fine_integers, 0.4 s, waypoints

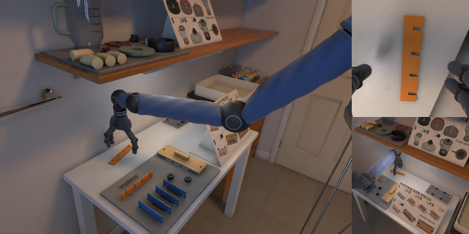R 963 -311 52, 1 0 -100, 100 -8 1, 121, tips 0 -74 177, 15 69 178, -15 69 178. Base. Camera 443 531 732, 25 -85 -46, -95 -31 6
96317,-31053,5217,23088,21255,88,12095,0,-7435,17674,1517,6908,17776,-1517,6912,17781,0,0,0

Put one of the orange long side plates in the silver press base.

96319,-31053,5222,23089,21256,88,9093,0,-6239,17680,1517,4813,17772,-1517,4814,17777,0,0,2
